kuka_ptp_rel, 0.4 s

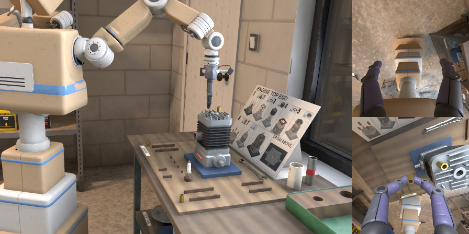R joints -24 143 -92 90 41 45 -66, 99 -702 231, 1 -1 -100, -99 -11 -1, 7, tips 0 -12 146, 0 12 146. L joints 117 -14 -91 91 -82 25 -73, 283 -29 212, 0 0 -100, 0 -100 0, 126, tips 0 75 146, 0 -74 147. Torso joints 493. Base. Camera -1214 -788 529, 95 15 -27, 17 -98 4

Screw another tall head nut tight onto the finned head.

R: PTP_REL {A1 7.45, A2 -3.22, A3 -22.83, A4 -8.49, A5 19.29, A6 4.50, A7 -44.47}
R: GRIP(0.0)
L: PTP_REL {A1 0.12, A2 -0.06, A3 0.03, A4 -0.17, A5 -0.06, A6 0.14, A7 -0.11}
